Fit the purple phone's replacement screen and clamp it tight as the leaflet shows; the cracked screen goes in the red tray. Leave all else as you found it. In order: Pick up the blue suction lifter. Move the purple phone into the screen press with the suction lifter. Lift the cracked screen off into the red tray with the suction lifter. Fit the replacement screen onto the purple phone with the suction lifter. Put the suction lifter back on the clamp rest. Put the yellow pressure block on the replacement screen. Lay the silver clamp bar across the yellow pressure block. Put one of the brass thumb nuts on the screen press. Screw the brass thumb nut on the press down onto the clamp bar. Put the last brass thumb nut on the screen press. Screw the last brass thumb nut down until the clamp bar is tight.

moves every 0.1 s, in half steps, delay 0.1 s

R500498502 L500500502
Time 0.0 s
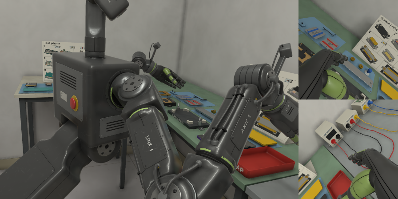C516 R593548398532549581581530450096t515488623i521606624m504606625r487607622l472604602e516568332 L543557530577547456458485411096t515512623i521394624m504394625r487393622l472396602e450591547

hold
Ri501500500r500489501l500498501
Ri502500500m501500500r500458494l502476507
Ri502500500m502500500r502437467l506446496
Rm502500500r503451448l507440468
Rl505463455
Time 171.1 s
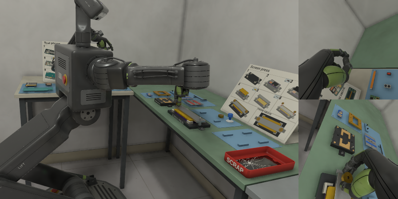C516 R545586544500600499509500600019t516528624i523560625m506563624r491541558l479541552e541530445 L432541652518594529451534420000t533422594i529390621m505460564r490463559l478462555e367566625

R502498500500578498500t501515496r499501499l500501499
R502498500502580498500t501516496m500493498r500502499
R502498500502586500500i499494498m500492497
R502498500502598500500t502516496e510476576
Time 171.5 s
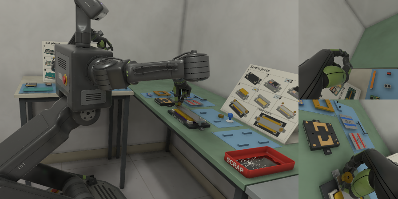C516 R545586544501600500562500578019t515528624i523562625m507565625r490542556l478542551e542525452 L432541652518594529451534420000t533422594i529390621m505460564r490463559l478462555e367566626

R502498500502608500500t502515496
R500498498502614498500t502514496m499492497
R500498496502614500500e497490610
R498498496500614500500
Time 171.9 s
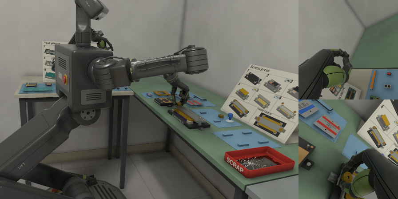C516 R546586544501600500599499510019t515529624i523562625m506565625r490543556l478542551e543521473 L432541652518594529451534420000t533422594i529390621m505460564r490463559l478462555e367566625

R498498496500614500500e477472605
R496498496500614500500e461442598
R496496494502614500500t501509498i499495499m500494498e456444586
R496496494502614502500t500502500i500499500m500499500e461466572
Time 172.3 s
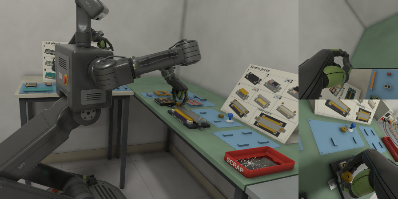C516 R546586544502600500574499433019t517529624i523563625m506565625r490543556l478542551e536513493 L432541653518594529450534420000t533422594i529390621m505460564r490463559l478462555e367565626

R496496496502586502500t499498500i500501500m500502500
R496498498500504502500t498497500i500503500m500504500e490486508
R496498498500426502500t499495500i499506500m500505500r500500501l500500501e499472474
R498498496500392502500t499495500i499506499m500505500r500500503l501498503
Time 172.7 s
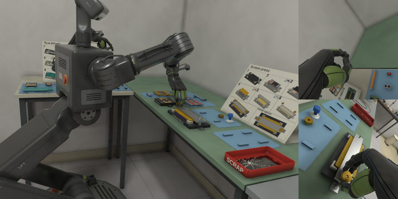C516 R546586544501600499551499414026t516526624i524566626m506568625r490543556l478542551e533509496 L432541653518594529450534420000t533422594i529390621m505460564r490463559l478462555e367565626

R500500498498388502500m500502500r500499503l500499503
R502500498498388502500i500502500r500498506l501498505
R502498500498386502500r500499504l500499503
R500498498498386502500t499500500r500500504l500500503
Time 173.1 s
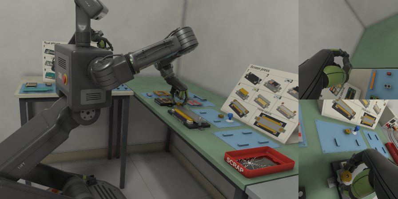C516 R546586544500600500598499480034t516522624i523572625m506571625r490541561l478540556e537506479 L432541652518594529450534420000t533422594i529390621m505460564r490463559l478462555e367565625

R500498498498388500500r500500502l500500502e513516391
R500500498500388500500r500500502e505520392
R500500498500392502500r500500502
R502500498500406502500l501500501
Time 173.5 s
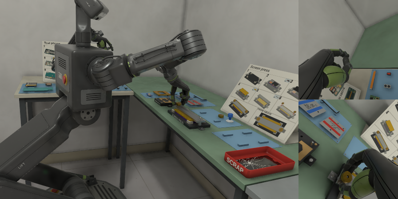C516 R545586544501600499581500559034t515522624i523572625m506571625r490541564l478540558e538511457 L432541652518594529450534420000t533422594i529390621m505460564r490463559l478462555e367566625

R504500498500420502500r500499501e496514452
R502500498498428502500t500501500r500499501
R502498500500432500500t501508498i500496499m500497499r500499500e503524476
R502500500500434500500t500501500i501500500m501500500e513554479
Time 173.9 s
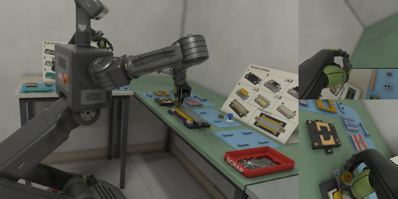C516 R545586544501600499534501594033t515523624i523572625m506571625r490540566l479540559e538514449 L432541652518594529451534420000t533422594i529390621m505460564r490463559l478462555e367566625

R502500500500434500500t500508498i500496499m500496499r500500499l500500499e517570483
R502500500500428500500t501518495i499492498m500492497r500500497l500500498e520582497
R500500500500422500500t503532489i498485496m499485495l500500497e521586517
R500498502500424502500t503538483i498484495m499485494r500500497e517576527
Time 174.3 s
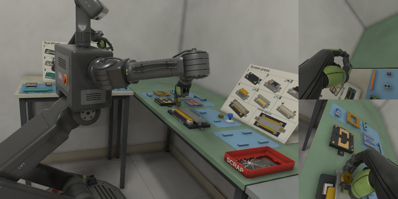C516 R545586544501600499484501599021t518528623i523564624m506565623r490540564l479540558e542531448 L432541652518594529450534420000t533422594i529390621m505460564r490463559l478462555e367566625

R500498504500476502500m499486494r500500497l501501498
R500498504500540500500t499536482i499485495m500484493r500500497l501501498
R500498504502576498500t497535483r500500497l500501498
R500498504502582498500t496533484i498487495m500485494r500500497l500500498
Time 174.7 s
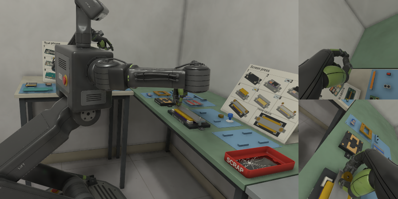C516 R545586544500600499483501598016t522532623i523561623m506564623r490540560l479541555e542533446 L432541652518594529450534420000t533422594i529390621m505460564r490463559l478462555e367565626

R504498502500580498500t495529487i498491497m499486494l500500498
R506498502500582498500t494524490i499495498m499488496r500501498l500501498e502492508
R506498502502586498500t494521492i499496499m500490496
R506498500502588498500t494518493i499497499m500489496l500501499
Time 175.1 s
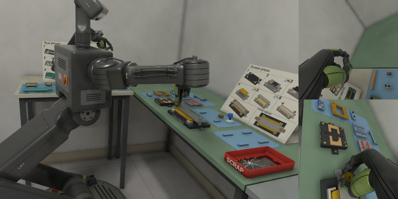C516 R545586544500600499540501591014t520533623i523560623m506565624r490541557l478541552e542531447 L432541652518594529451534420000t533422594i529390621m505460564r490463559l478462555e367565625

R506498500502596498500t494516494i499498499m500489496r499501499e511482562
R508498498502608496500t495515495m499489496l500500499
R506496496500614496500t496516494m499488495r499501499
R506496494500616498500t497518493i499495499m499487495r500502499e503486610
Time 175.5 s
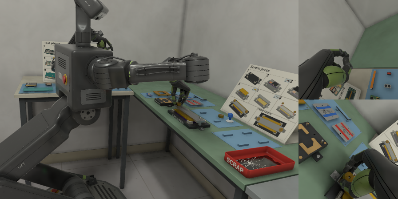C516 R545586545500600500591500542016t517532623i523561623m506567624r490541556l478542551e544528464 L432541653518594529451534420000t533422594i529390621m505460564r490463559l478462555e367566625

R504498494500616498500t497521492i499494498m500485494e493474610
R502498492500616498500i499493498e477448611
R498496490498616498500t497523492i499492498m499482494e463428606
R495496488498616498500t498520493m499484494e453424596
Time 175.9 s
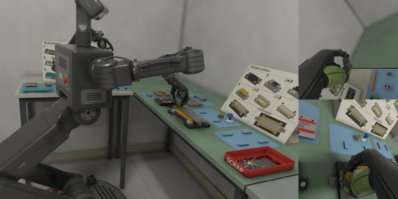C516 R546586545500600501592501460016t517533623i523561624m507567624r490543556l478542551e540518486 L432541653518594529450534420000t533422594i529390621m505460564r490463559l478462555e367565626

R495496488498616498500t498509497i499496499m499492498e454446584
R494496490500612498500t499499499i499500499m500500499e469482566
R492496492500550500500t498497500i499502500m500503500e485492529
R492496494498460500500t497496500i499503500m500505500e495480488
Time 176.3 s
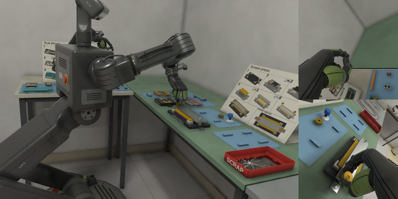C516 R547586544501600500537500407019t521532623i524563624m507568625r490543556l478542551e534512498 L432541653518594529450534420000t533422594i529390621m505460564r490463559l478462555e367565626

R494496494498404500500e502472460
R500498496498386500500i500500499m500500499e513482439
R502498500498384498500m500498500
R502498500500384498500
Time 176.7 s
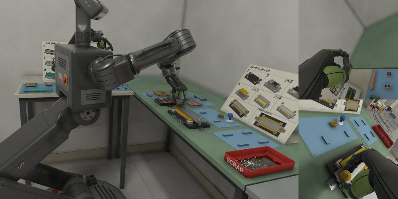C516 R546586544500600499587500450026t518528623i523567624m507571624r490543556l478542551e536508486 L432541652518594529451534420000t533422594i529390621m505460564r490463559l478462555e367565625

R500498498500386500500
R500498498498386500500e511506393
R500498498498388500500
R502498498498388500500t498497501i500502502m499499501r500498505l501498504e501520396
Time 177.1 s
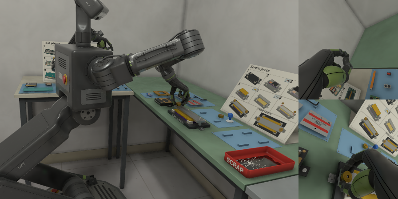C516 R545586544500600499595500532025t518528623i523566624m507570625r490543556l478542551e539510464 L432541652518594529450534420000t533422594i529390621m505460564r490463559l478462555e367566625

R502500498500398500500t498500500i500503501m499499500r500497510l501497508e496516416
R502498498500416500500t498498501i500502501r500498509l501498508
R502498498500426502500e492502462
R502500498498430502500t499503500i500496500m500496500
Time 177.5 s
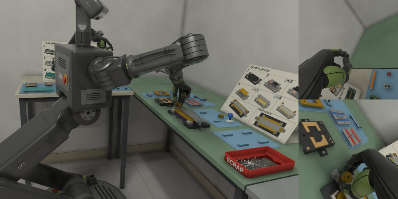C516 R545586544501600499552500585028t516526624i523569625m506569625r490540565l479539559e538512451 L432541652518594529451534420000t533422594i529390621m505460564r490463559l478462555e367566625

R502498500500434500500t500505500i500495500e507536478
R502498500500434500500t500502500i500495500m500496500e517568479
R502500498500444500500t500507498i500498499m500498499e517570485
R502500498502490500500t501521494i499493498m500493497r500500498l500500498e508536492
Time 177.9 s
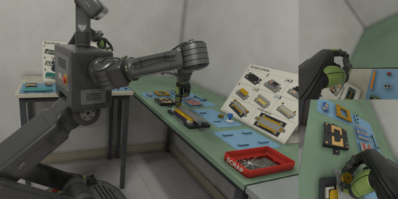C516 R545586544501600499507501600023t517526625i523564625m506565625r490540566l479539560e540522447 L432541652518594529451534420000t533422594i529390621m505460564r490463559l478462555e367566626

R502500500500540500500t502531487i498488495m500487494r500500497
R502498500500566498500t501530488r500500497l501500497e500498502
R502498502500576498500t501528489i498488496m499486494r500500497e506512510
R502498502502582498500t500527490r500500497l501501497
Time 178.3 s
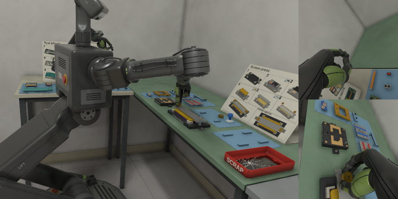C516 R545586544500600499534501594018t517530624i523562624m506565625r490540563l479539557e540524447 L432541652518594529451534420000t533422594i529390621m505460564r490463559l478462555e367566625

R504496500502586498500t500525491i499490497m499487495r500500497
R504496500502598498500t500523492m500488495r500500497l500500498e509478570
R502496500502610498500t499521493i499491497m500489496r500501497l500500498
R502496498502614498500t499519494i499493498l500500498e503478606
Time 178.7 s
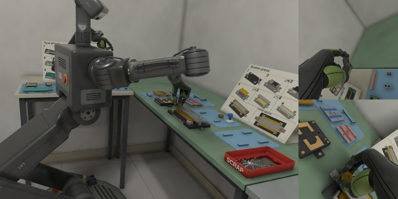C516 R545586544500600499586500552018t517530624i524562624m505565625r490540559l479540554e542521461 L432541652518594529451534420000t533422594i529390621m505460564r490463559l478462555e367566625

R502496498502614500500t499517494m500490496r500501498l500501498
R500496496502614500500t499516495i499494498e491494605
R498498494500614498500t499514495i499495498m501490496r499501498l500501499e483484599
R498498494500612498500t499514496l500501499e467458596
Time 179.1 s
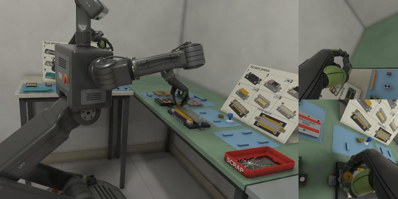C516 R546586544500600500596500471018t517531624i524563625m505566625r490541557l479541552e541518483 L432541653518594529450534420000t533422594i529390621m505460564r490463559l478462555e367565625

R498496494500614500500t499510497i499495498m500493497e458450586
R496496494502614500500t500503500i500498500m499498500r501500501l500500501e463470572
R496496494502594500500t500499500i500501500m499501500r501499501l500499501
R496496496500512500500t499497500i500503500m499503500
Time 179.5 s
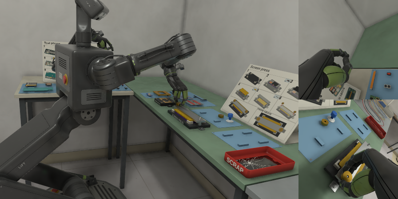C516 R546586544501600500544499410020t518530624i525564625m506567626r490542557l478541551e534512498 L432541653518594529450534420000t533422594i529390621m505460564r490463559l478462555e367565625

R498498496498432502500t499494500i499504500m499505500r500500501e501478474
R498498496498392502500t498493500i499505500m500505500r500499502l501498502
R500498496498396502500t498495500i499504500m501502500r499500504l501499505
R500500498500436502500t498498500r500499504
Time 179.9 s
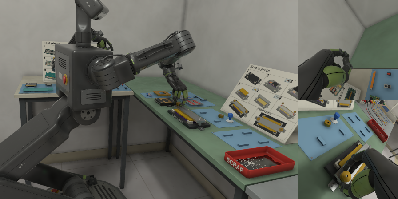C516 R545586544501600499579499439032t516523624i524570625m505572626r491541558l478539553e535508489 L432541652518594529451534420000t533422594i529390621m505460564r490463559l478462555e367565625

Rl500500503
Rr500500502l500500502
Rr500500502l500500502
hold
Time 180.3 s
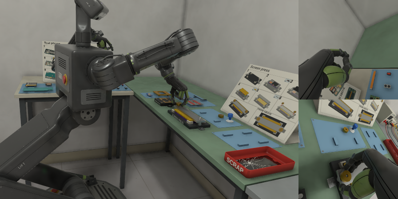C516 R545586544500600500589500455034t515522624i524571625m506572626r490540562l478539557e536508487 L432541652518594529451534420000t533422594i529390621m505460564r490463559l478462555e367566625

Rr500500502l500500502
R502498498r500500502
R504498498
Rr500500501l501500500
hold
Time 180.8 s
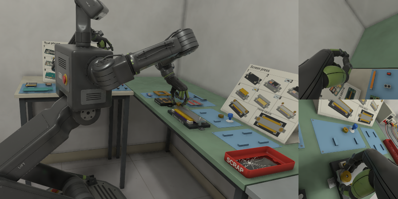C516 R546586544500600500589500455034t515522624i524571625m506572626r490540565l478539560e536508487 L432541652518594529451534420000t533422594i529390621m505460564r490463559l478462555e367565625

hold
R500500498500454500500
R500500498500406500500
R500498496498388500500
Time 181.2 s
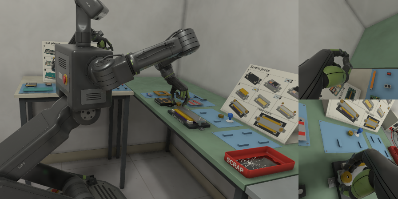C516 R546586544500600500599500486034t515522624i524571625m506572626r490540566l479539560e537508479 L432541653518594528451534420000t533422594i529390621m505460564r490463559l478462555e367565625

R500498496498386500500e511512391
R500498498498386502500
R500498500500388502500m500499500e499524398
R500500500500402500500t500507499i500497500m500496499e494514424
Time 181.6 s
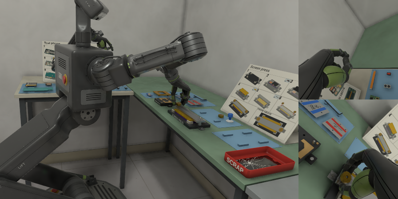C516 R546586544500600499577501564034t515522624i524571625m506572625r490540566l479539560e539512457 L432541652518594529450534420000t533422594i529390621m505460564r490463559l478462555e367566625

R500500498500420500500t500503500m500497500e492504450
R500498498500428502500t501509499i500496500m500496499r500500499l500500499
R502498500500432502500t500498500i500496500m500496500r500500501l500499500
R502498500500434500500i500496500m500495500l500500501e511544479
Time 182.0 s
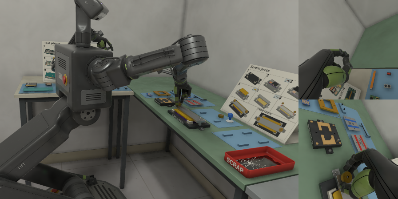C516 R545586544500600499532501595025t516527624i524567625m506567625r491540565l479539559e538513449 L432541652518594529451534420000t533422594i529390621m505460564r490463559l478462555e367566626

R502500500500434500500i500496500l500500501e517566483
R502502498500454500500t500513497i499496499m500496498r500500499l500501499e513558487
R500500498500506500500t502529491i498489496m499490495r500500497l500500497e504524492
R500498498500550500500t504541482i498482493m499483491l501500497e498496496
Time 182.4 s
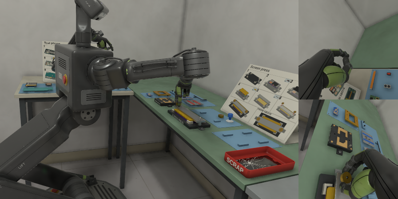C516 R546586544501600499507501600021t515527624i523563625m506564624r491540565l479539559e540524447 L432541652518594529450534420000t533422594i529390621m505460564r490463559l478462555e367566626

R500498500502570500500t504538483i498483493r500500497l501500497e502504502
R500498500502578498500t503533486i498484494m500483493r500500497
R502496500502584498500t502525491i497489497m500487495l500500498
R502496500502590498500i498490497m500488496r499500497l500500498
